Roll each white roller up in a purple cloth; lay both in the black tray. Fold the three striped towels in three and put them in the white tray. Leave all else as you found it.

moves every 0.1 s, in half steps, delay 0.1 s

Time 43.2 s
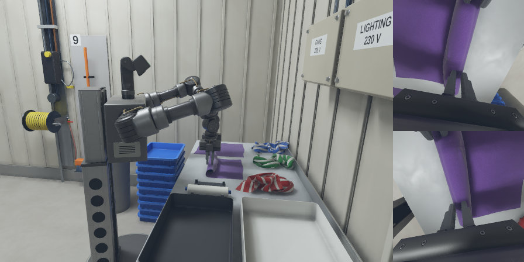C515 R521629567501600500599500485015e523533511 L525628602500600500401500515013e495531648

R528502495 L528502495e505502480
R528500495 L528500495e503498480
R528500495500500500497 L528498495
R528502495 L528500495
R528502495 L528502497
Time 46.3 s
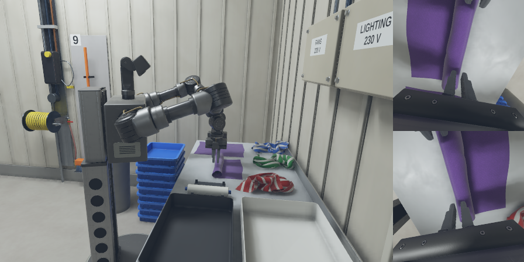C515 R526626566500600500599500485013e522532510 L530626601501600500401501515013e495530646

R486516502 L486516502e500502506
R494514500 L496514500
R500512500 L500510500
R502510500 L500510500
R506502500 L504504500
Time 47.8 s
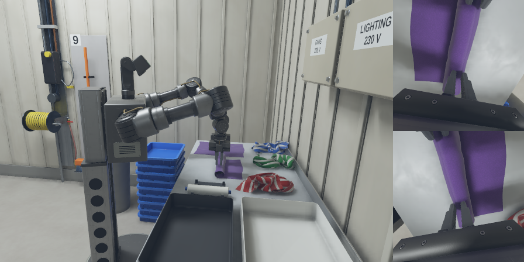C515 R533628565500600500599500485013e523534510 L538628600500600500401500515013e498533640

R530500495e498496502 L530502495
R530500495 L530500495
R532498495 L530498495
R530500495 L532500495
R530500495 L530500495
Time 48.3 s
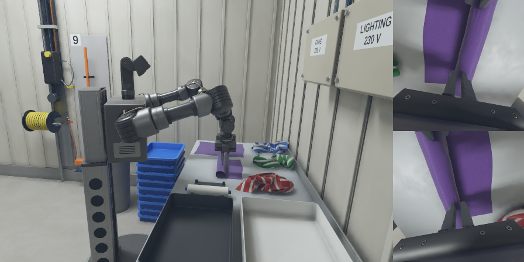C515 R541628564500600500599500485013e523534510 L545628599500600500401500515013e499535633

R528502495 L528500495
R526500497 L526500497
R524502497 L526502497
R524502497 L524504495
R522504497 L522504495
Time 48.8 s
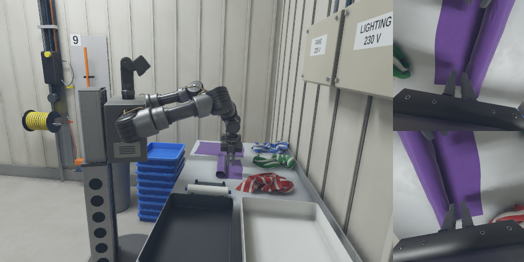C515 R548629563500600500599500485013e523535511 L553628598500600500401500515013e500539626

R518504497 L520504497
R514504496 L516504499
R512504498 L512504498
hold
hold
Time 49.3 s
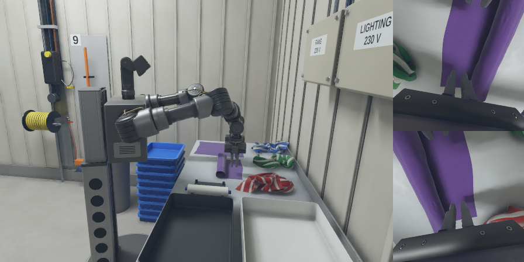C515 R552630562500600500599500485013e524537512 L557630597500600500401500515013e501541622

hold
R502494500 L500494500
R502488500 L502488500
R502484500 L502484500
R498484500 L498484500
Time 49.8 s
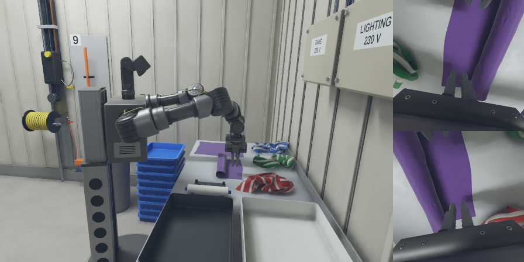C515 R553628562500600500599500485013e523536512 L557628597500600500401500515013e501540622

R492486500 L490486502
R480488501 L482488503
R466490505 L468492507
R454492508 L454494506
R450496508e496486494 L446494508e496486558
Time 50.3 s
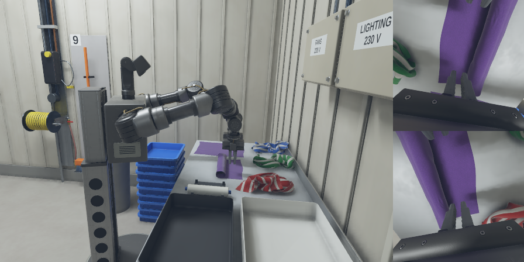C515 R547625563500600500599500485013e523533510 L551625598500600500401500515013e499536629

R448498510 L446494508e494488556
R444502508 L444502510e492490554
R442508508 L442508510
R448512508 L446512508
R458514507 L458514507
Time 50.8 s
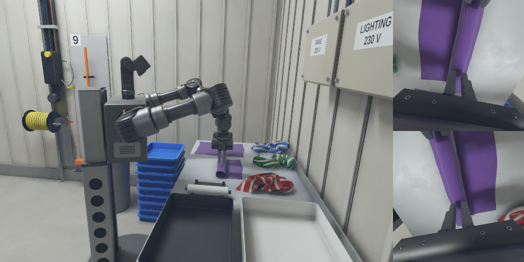C515 R533626565501600500599499485013e523532509 L537626600501600500401501515013e497534642

R476514505 L476516503
R490514502 L492514500
R500512500 L498512500
R502510498 L500510500
R504506498 L504506500
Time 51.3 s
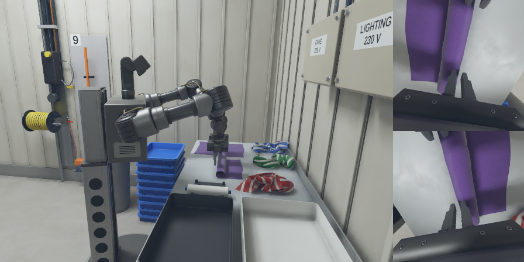C515 R529629566501600500599500485012e523534510 L534629600500600500401500515013e497535644

R510504498 L510504498
R516504497 L516502499
R518502497 L518502499
R520502497 L520502497
R522502495 L520502497
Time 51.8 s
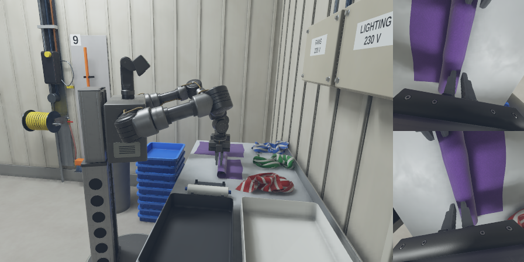C515 R533628565501600500599499485013e523534510 L537628600500600500401500515013e498536642

R524502495 L522502497
R526502495 L524502497
R528502495 L526502497
R526502495 L526502497
R518502497 L518502497
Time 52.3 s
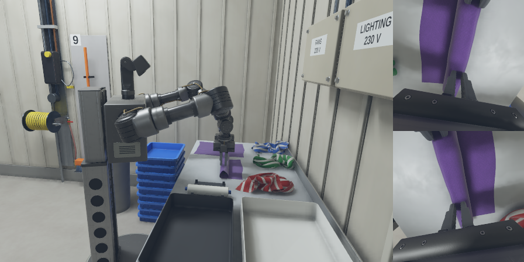C515 R539628564500600500599500485013e524535510 L543628599500600500401500515013e499537637

hold
hold
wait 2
R500504500
R502506500 L502506500
R512506498 L512506498
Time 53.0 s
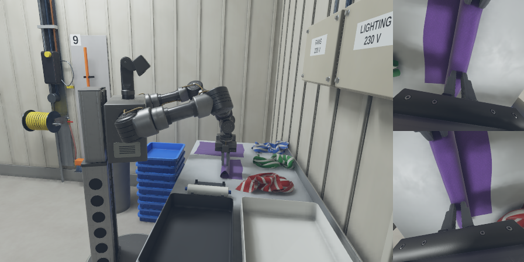C515 R540629564501600500599500485013e524535510 L544628599500600500401500515013e499537636

R522506497 L522506497
R528506495 L530506497
R530506495 L530504495
R530506495 L530506495
R530506495 L528506495
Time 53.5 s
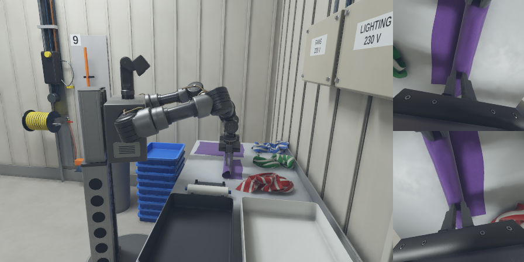C515 R546628563500600500599500485013e524535510 L550628598500600500401500515013e500539630

R528508495 L528508497
R528508495e500502508 L528508497
R526508495e500502508 L526508497
R524510495e500504508 L524510497
R520510497 L522510497
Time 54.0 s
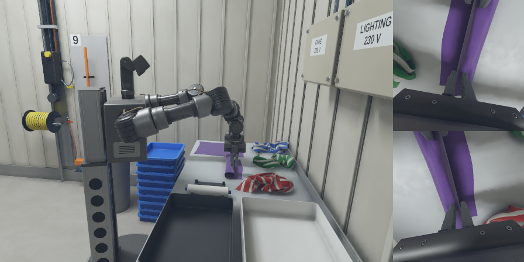C515 R553629562500600500599500485012e524536512 L557628597500600500401500515013e501542622

R518510497 L518510497
R516510497 L514512496
R514510498 L512510498
L508510498
hold
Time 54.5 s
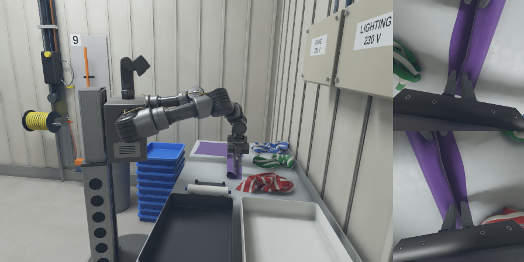C515 R556630562500600500599500485012e524537513 L560630596500600500401500515013e501546617

hold
hold
hold
hold
R500496500 L500494500
R500490500 L500488502
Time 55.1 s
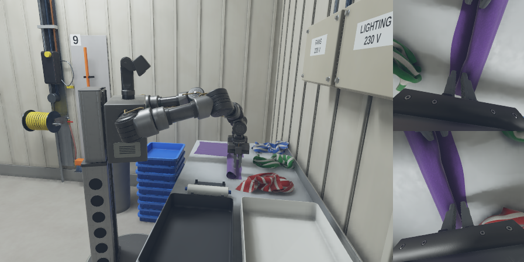C515 R556630562500600500599500485013e524537513 L560630596500600500401500515013e501545617

R502484500 L500482504
R502482500 L498478504
R498484502 L496476510
R494488506 L493478518
R492490510 L487478530
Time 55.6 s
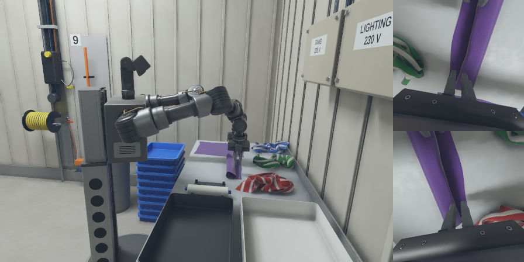C515 R556626562500600500599500485013e523535513 L560624598500600500401500515013e501541620

R487490516 L481476537
R483490519 L474476543
R483492519 L472478543
R483494519 L471482539
R483496519 L469484533e486470554
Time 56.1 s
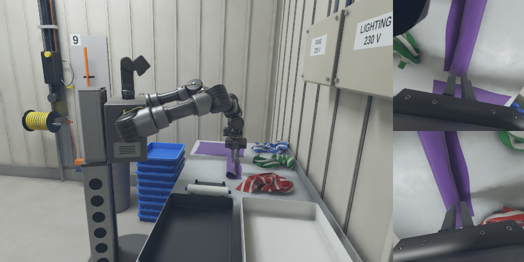C515 R552624566500600500599500485013e522533516 L553619609500600500401500515013e498534635

R483500521 L467488527
R483502525 L463490525
R483506529 L459490523
R485506531 L455490520
R483508533 L451490520
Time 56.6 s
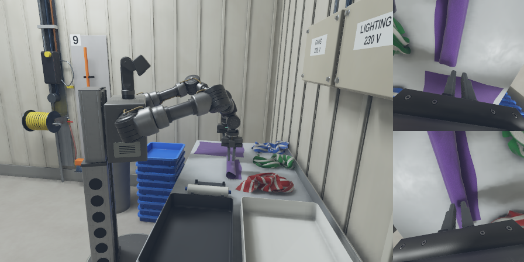C515 R548625573500600500599500485013e521534521 L544616615500600500401500515013e494528648

R483508533 L449490520
R485510531 L445492522
R487510528 L443492520
R489510520 L443492520
R492510512 L443492518e475484541
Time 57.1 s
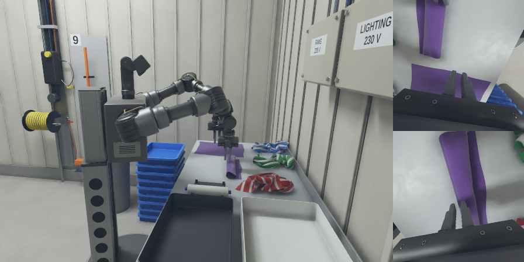C515 R544627581500600500599500485013e520537527 L530614620501600500401501515013e488525661

R496512504 L445494518e475486537
R500512502 L445494516e475488537
R500510500 L449494516
R500510500 L451496514
R504510498 L458496513
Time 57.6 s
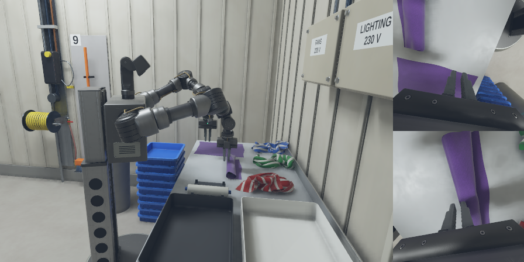C515 R544629581501600500599499485012e520538528 L516612624501600500401501515013e482522671

R510508498 L464496511
R514506496 L470498511
R518506497 L476500509
R520506497 L482500505
R520506495e498500508 L490498504
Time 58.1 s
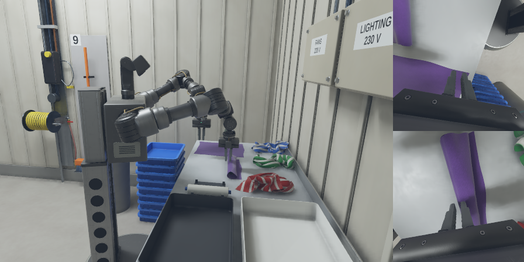C515 R547628581501600500599499485013e520538528 L508612626501600500401500515013e478521676

R520506495 L496500502
R522506495
R526506495
R526506495
R526506495
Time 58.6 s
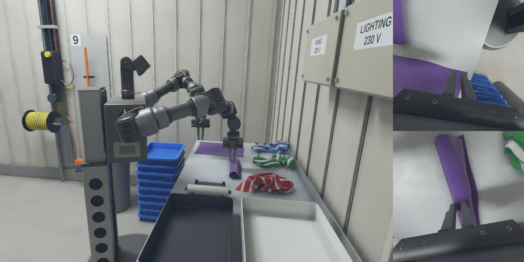C515 R553628580501600500599500485013e520539530 L508612626500600500401500515013e478521676

R526508495
R526506495
R526506495
R526506493
R528506493
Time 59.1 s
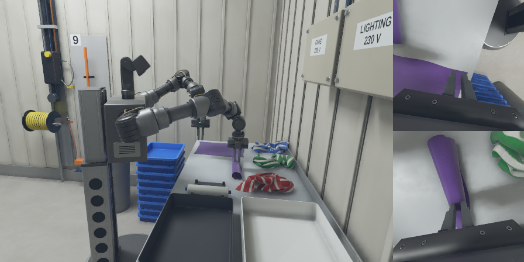C515 R559628579500600500599500485013e519541533 L508612626500600500401500515013e478521676

R526506495
R524508495
R524508495
R522510495
R520510495
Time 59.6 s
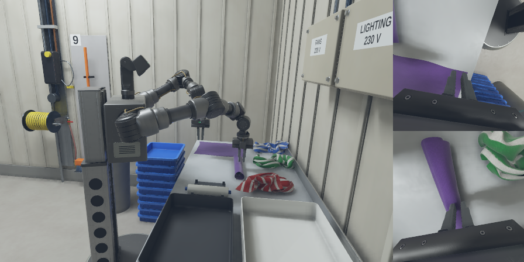C515 R565628578500600500599500485013e518544538 L508612626500600500401500515013e478521676

R518512495
R516512497
R510510496
R506506496
R502500498
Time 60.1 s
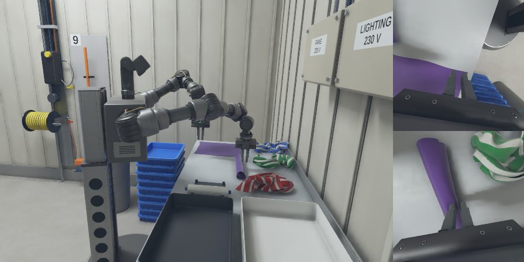C515 R569628578500600500599500485012e517546540 L508612626500600500401500515013e478521676

R500492498
R500484498
R496482500
R488484502
R480490503
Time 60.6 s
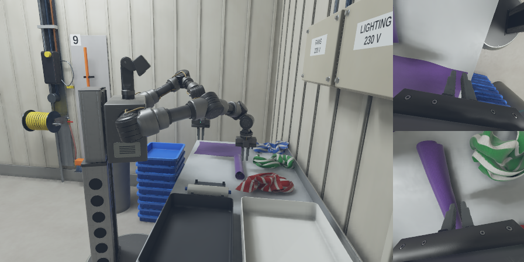C515 R568625578500600500599500485013e517543539 L508612626500600500401500515013e478521676

R478492503
R480492503
R484494501
R490496502
hold
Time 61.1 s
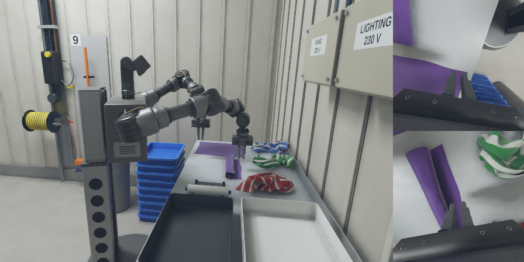C515 R563624578500600500599500485013e518540536 L508612626500600500401500515013e478521676

hold
hold
hold
hold
hold
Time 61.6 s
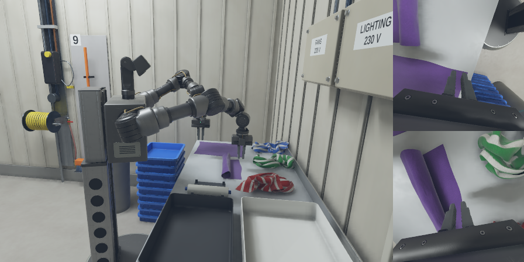C515 R563624578500600500599500485013e518540536 L508612626500600500401500515013e478521676

hold
hold
R496500500500500496540
R492498502498500494540
R484494501498500490540
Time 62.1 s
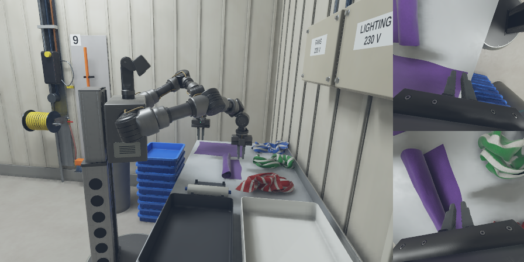C515 R563624578502600500599498485026e518539534 L508612626500600500401500515013e478521676

R478492503497500484529
R474490503497500480500
R472490505497500478500
R470492505499500480500
R470496505497500480500
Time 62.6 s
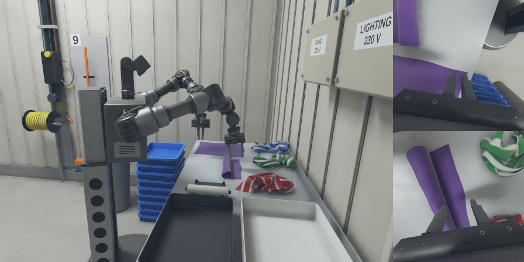C515 R556622579519598498597481485055e519533528 L508612626500600500401500515013e478521676

R468500503497500480500e492480502
R466502505497500480500
R462504507497500480500 L498498500
R458508507497500480500
R460512507497500480500
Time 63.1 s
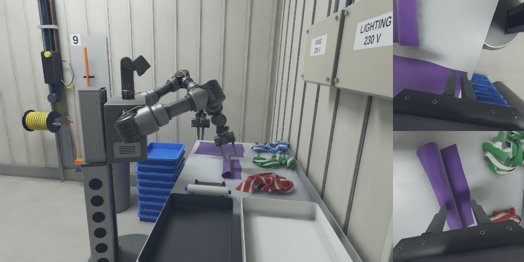C515 R547622581537593495592463486055e516530531 L508612626500600500401500515013e478521676

R464514505497500482500
R472516503496500486500
R480516503498500492500
R494518502
R502520500
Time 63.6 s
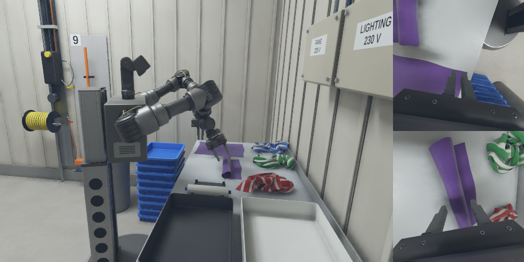C515 R541626582547588493587453487055e514531537 L508612626500600500401500515013e478521676

R510524496500500500500
R514526496
R516526497
R514526496
R512520498
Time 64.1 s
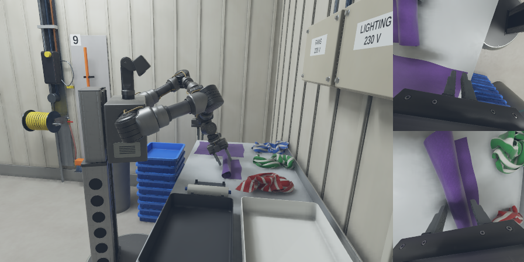C515 R544633581547588493587453487055e516537537 L508612626500600500401500515013e478521676

R508512498
R504506500
hold
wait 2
R500498500500500500496
hold
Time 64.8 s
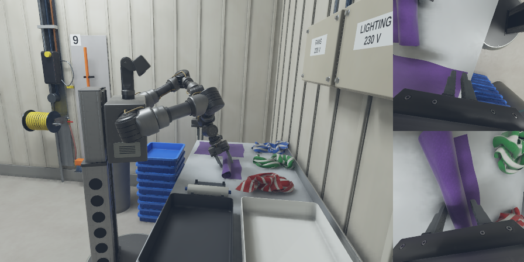C515 R545635581547588493587453487055e517538537 L508612626500600500401500515013e478521676

hold
R500500498500500500496
hold
R500500500500500500496
hold
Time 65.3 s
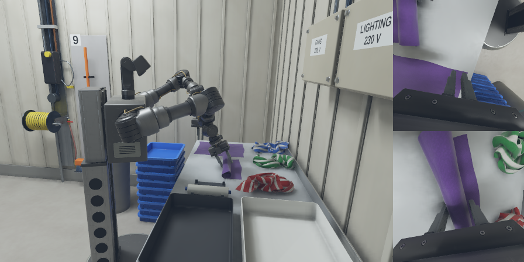C515 R545635581547588493587453487044e517538537 L508612626500600500401500515013e478521676

R498500500500500500496
hold
R500500500500500500496
hold
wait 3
R498500500502500508500e500492496
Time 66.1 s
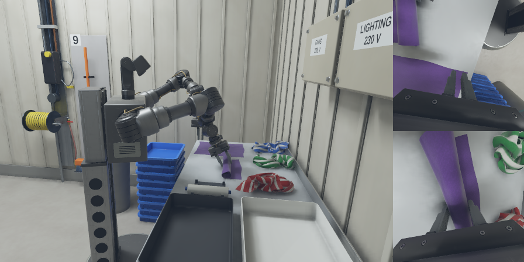C515 R545635581547588493587453487044e517538537 L508612626500600500401500515013e478521676

R498500500503500516500e507494482
R498500500503500524500
R496498500505500528500
R496498500505500532500
R496498500505500532500
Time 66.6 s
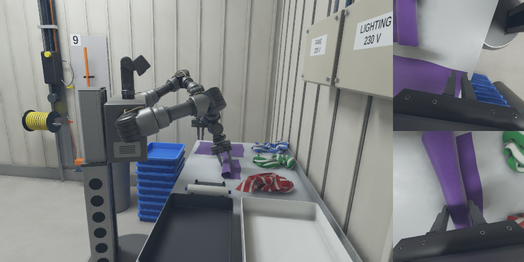C515 R545635581527596496595473486044e519538531 L508612626500600500401500515013e478521676

R496498500505500534500
R496498500505500536500 L500500500
R496500502507500536500
R498500502507500536500
R496498500505500536500
